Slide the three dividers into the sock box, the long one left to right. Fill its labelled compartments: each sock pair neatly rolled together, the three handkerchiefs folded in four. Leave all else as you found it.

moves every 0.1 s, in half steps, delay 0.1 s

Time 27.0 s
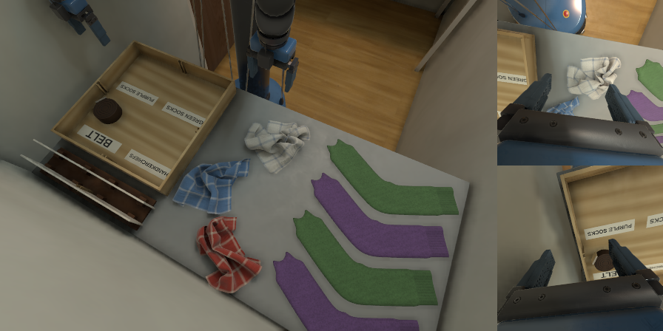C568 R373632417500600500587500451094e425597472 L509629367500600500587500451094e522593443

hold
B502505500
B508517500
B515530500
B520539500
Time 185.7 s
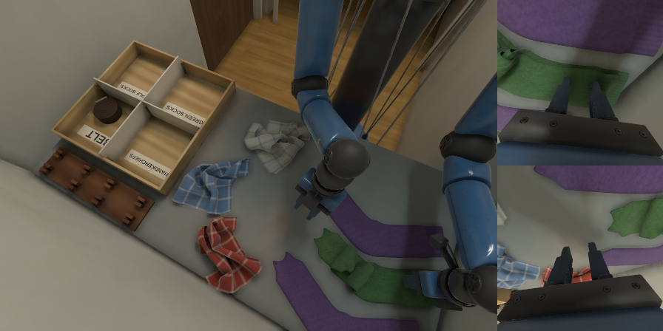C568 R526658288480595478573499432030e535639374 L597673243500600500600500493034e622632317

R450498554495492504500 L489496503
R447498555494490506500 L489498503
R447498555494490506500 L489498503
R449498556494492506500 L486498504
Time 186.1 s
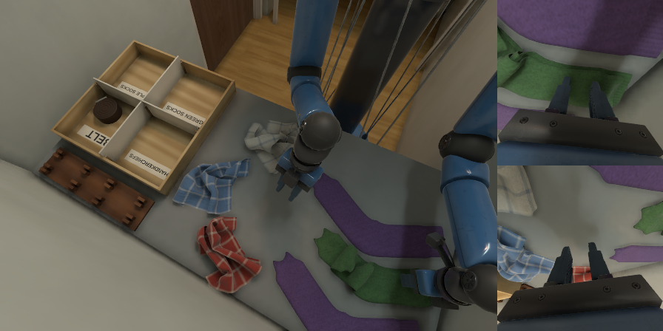C568 R515657300479594472578499438030e534641388 L595672243500600500600500493034e621632317

R448498558497492505500 L486498504
R446498557497492505500 L485498503
R459498543495494504500 L487498502
R482500519
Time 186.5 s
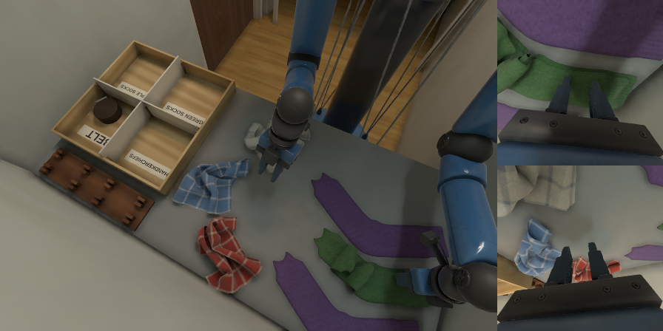C568 R503657312478592467582500443030e536641400 L592672244500600500600500493034e620632317

R498500503
L500500500
hold
R500494500 L500494500
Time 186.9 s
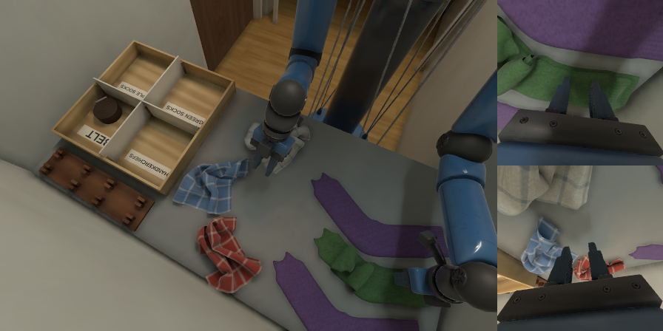C568 R502657314477591467582500443030e536641400 L592672244500600500600500493034e620632317

R499482502e500482500 L500482500e500482500
R500466500e501464503 L500466500e500464500
R500456500e500456500 L502456501e500456500
R500454500e498458499 L501454503e500458500
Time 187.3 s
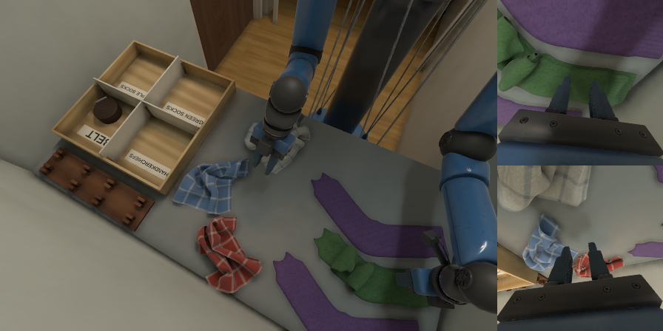C568 R502651314477591467582500443030e536635400 L591667244500600500600500493034e620625316

R500460500e501458503 L500460500e500460500
R500474500e501468503 L500476500e500470500
hold
hold
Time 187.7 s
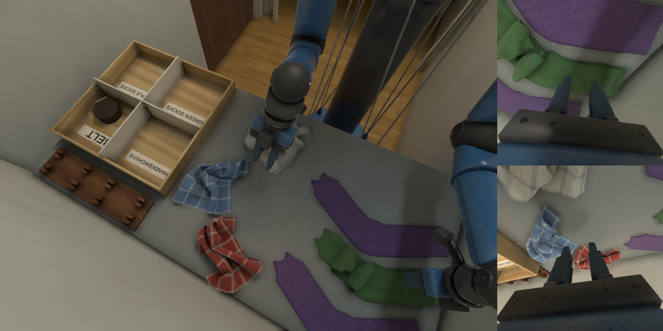C568 R502644314477591467582500443030e536628400 L592660244500600500600500493034e620619317

L500498500
hold
hold
L477502512499512497500
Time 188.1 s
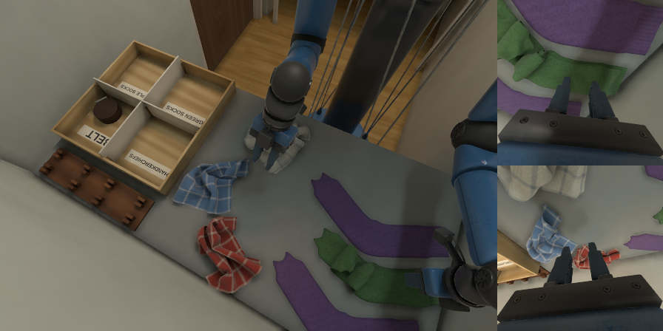C568 R502644314477591467582500443030e536629400 L592660244500600500600500493034e620619317

L456504523499524495500
L449506528497528494500
L447506527496528495500
L446506529499528495500
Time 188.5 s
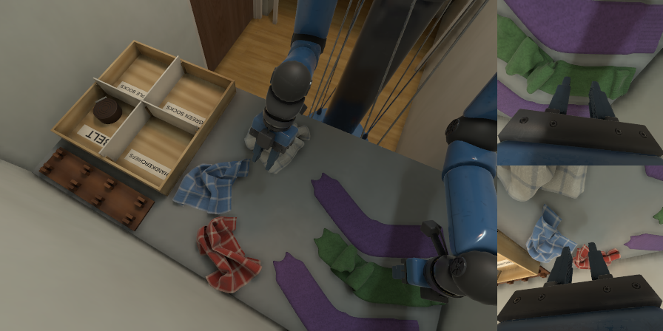C568 R502644314477591467582500443030e536629400 L582661249503600498597496477034e616620320

L449504528499528495500
L449504528498528496500
L449506528499528495500
L449506528499528495500
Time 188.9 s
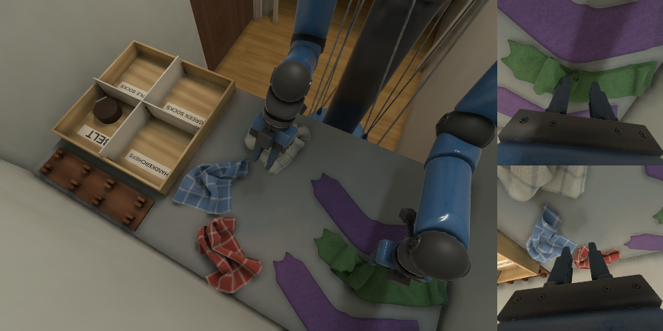C568 R502644314477591467582500443030e536629400 L571662255507600495590492457034e611620322

L447506527498528496500
L448506526496528495500
L448504526497528494500
L447504527499528495500
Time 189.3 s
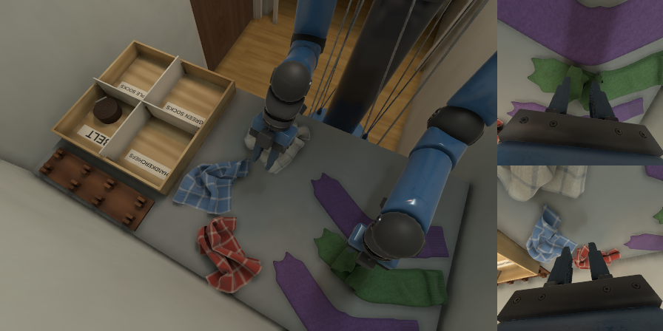C568 R502644314477591467582500443030e536629400 L560663261510599491578487438034e606619324

L453504526498526496500
L472504516499516497500
L490500506500506500500
hold
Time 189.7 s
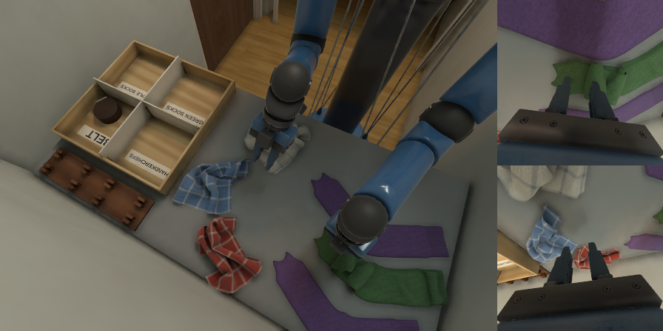C568 R502644314477591467582500443030e536629400 L551664265511599488567484427034e603618326

hold
hold
hold
L490510506505500503500
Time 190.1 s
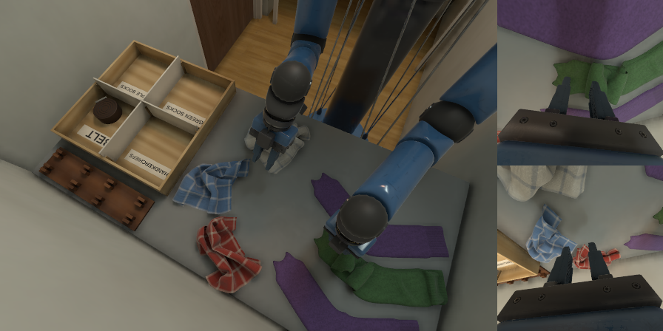C568 R502644314477591467582500443030e536629400 L551664265511599488567484427034e603618326

L481522512509500508500
L479524513510500510500
L481522512510500510500
L485520510510500510500
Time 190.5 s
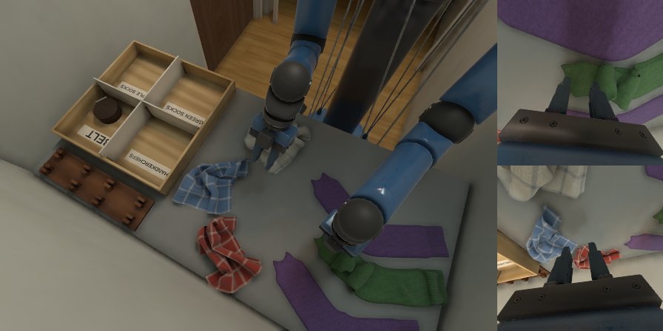C568 R502644314477591467582500443030e536629400 L548669267505600495567493426034e603618325

L491520508509500508500
L495518504504500505500
L499518502
L500518500
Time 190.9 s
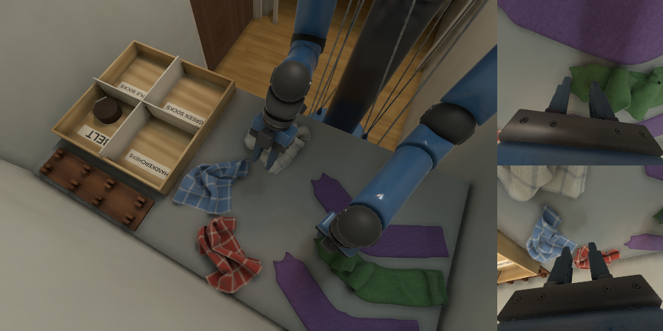C568 R502644314477591467582500443030e536629400 L546673269500600500568499426034e603618324

L500516500
L500514500
L500512500
L500506500
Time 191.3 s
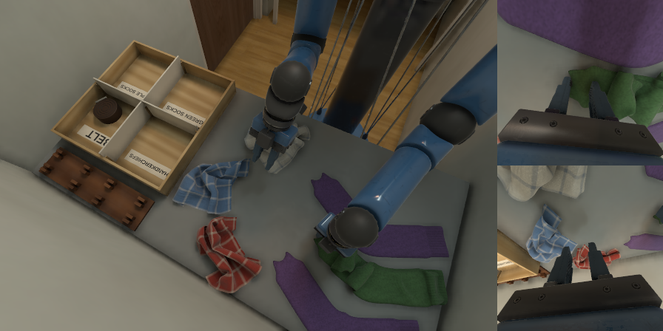C568 R502644314477591467582500443030e536629400 L546677269500600500568499426034e603618324

hold
hold
hold
L500504500
L500506500
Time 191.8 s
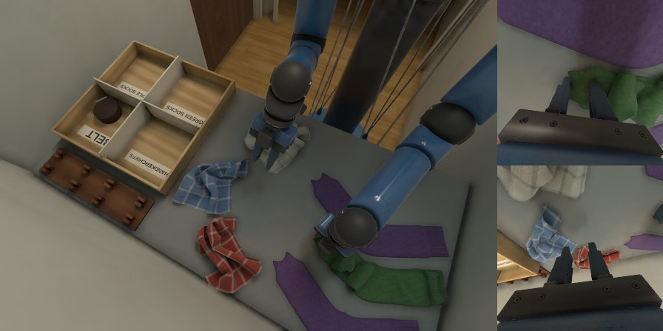C568 R502644314477591467582500443030e536629400 L546677269500600499568499426034e603618324

hold
L503506499502500501493
L504506498
L505506496500500500490
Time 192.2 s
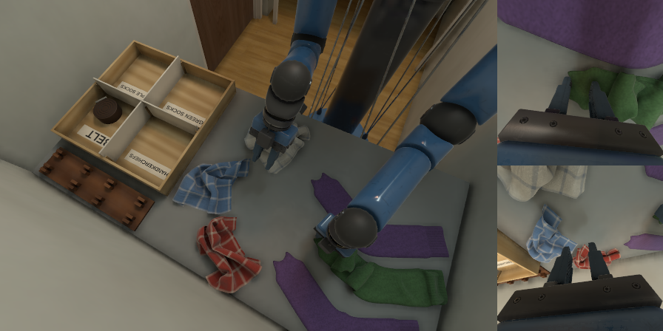C568 R502644314477591467582500443030e536629400 L546677268500600500568500426034e603618324

L506506494500500500490
L508506493502500501490
L507506495502500501490
L507506495500500500490
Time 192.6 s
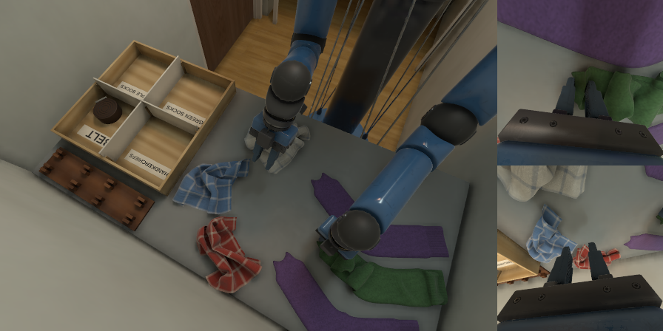C568 R502644314477591467582500443030e536629400 L547677267500600500568500426014e604618324

L508506493500500500493
L508506493501500498494
hold
hold
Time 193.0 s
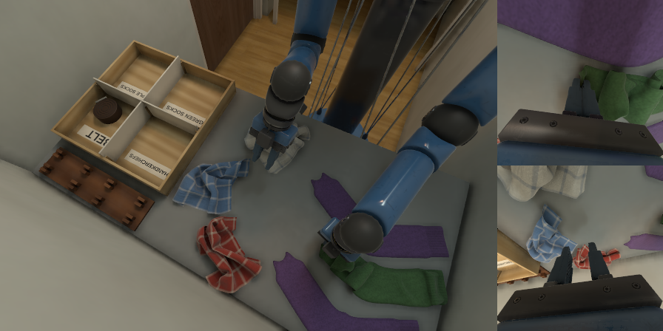C568 R502644314477591467582500443030e536629400 L548677266500600500567499426005e604617323

hold
L503506499502500501490
hold
L503506499500500500500
hold
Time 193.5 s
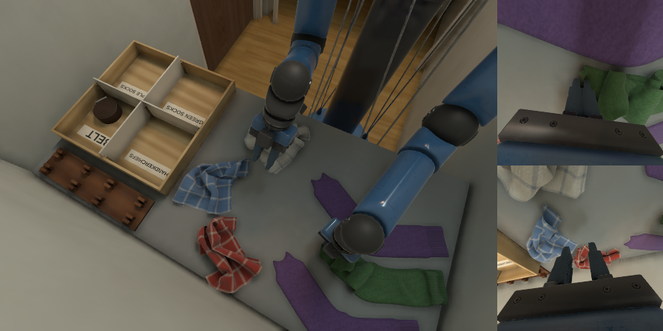C568 R502644314477591467582500443030e536629400 L548677266500600500567500426004e604617323

hold
L497504505
L493500508
L491500511
R500500500 L490498513
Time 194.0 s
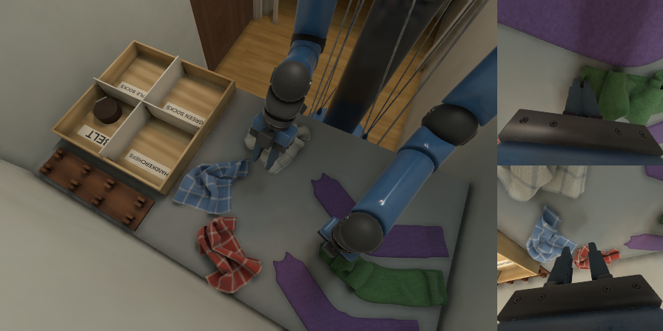C568 R502644314477591467582500443030e536629400 L547677267500600500567500426004e604618324

L490498513
L489498512
L489500512
L488500514
